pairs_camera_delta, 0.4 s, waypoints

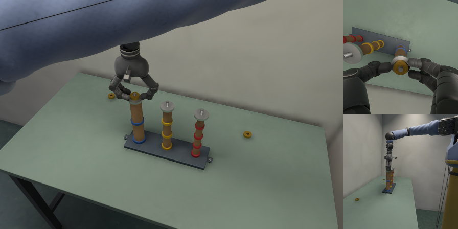R -132 -62 913, -3 70 71, -99 -11 8, 35, tips 0 -31 158, 15 24 159, -15 29 160. Base. Camera 859, 2 -71 -71

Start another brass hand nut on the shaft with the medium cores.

position x=+23 y=-25 z=-21 rotation rx=-0.2 ry=-0.2 rz=-0.3 grip=+1 thumb thumb_x=+0 thumb_y=+1 thumb_z=+1 index index_x=+0 index_y=+6 index_z=+1 middle middle_x=+0 middle_y=+0 middle_z=+0 | base forward=+0 left=+0 turn_left=+0.0
